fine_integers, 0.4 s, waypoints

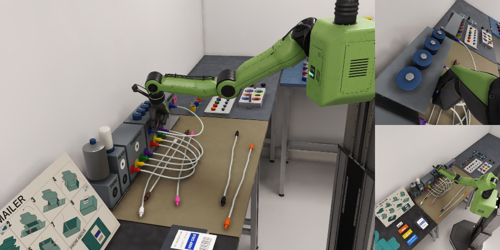R 612 -409 981, 27 30 -91, -46 -79 -40, 6, tips 14 36 124, 24 58 127, 6 56 126, -11 43 56. Base. Camera 690 1109 1720, -13 -89 -43, -98 17 -6
61157,-40908,98091,-26553,7458,-2644,617,1365,3582,12355,2429,5777,12689,558,5620,12583,-1072,4298,5613,0,0,0

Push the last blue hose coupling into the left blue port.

61088,-40969,98068,-26697,7483,-2489,2587,1500,2550,12460,2348,6800,12593,681,6817,12554,-990,3999,6546,73,0,21
